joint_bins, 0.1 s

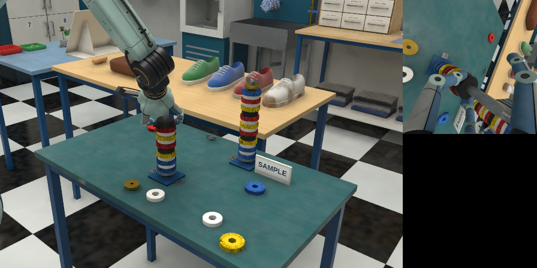R joints 37 30 111 67 50 -93, 475 -167 191, 47 46 -75, 86 -7 50, 83, tips 0 -14 146, 71 41 147, -45 27 148. Torso joints 279. Base. Camera -248 -930 612, 70 58 -41, 65 -76 2

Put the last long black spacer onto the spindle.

128 128 128 128 128 128 156 128 124 130 128 128 128 116 136 128 128 128 128 128
